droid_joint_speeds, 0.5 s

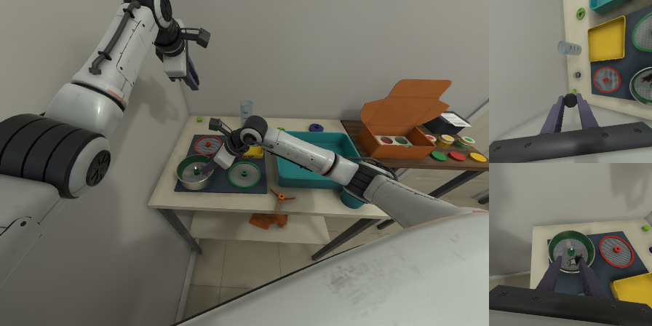R joints 46 29 -53 99 -127 65 1, 555 -24 98, 40 51 -76, 78 -62 0, 42. L joints 86 -16 -28 32 22 -76 104, 742 -50 318, 60 -22 -77, -75 21 -63, 30. Torso joints 387. Camera 144 -25 554, 62 -21 -75, -32 -95 0

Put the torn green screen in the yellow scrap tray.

[0.05, -0.11, -0.03, -0.15, -0.02, -0.03, -0.04, 0.67, 0.00, 0.00, 0.00, 0.00, 0.00, 0.00, 0.00, 1.00, 0.000]
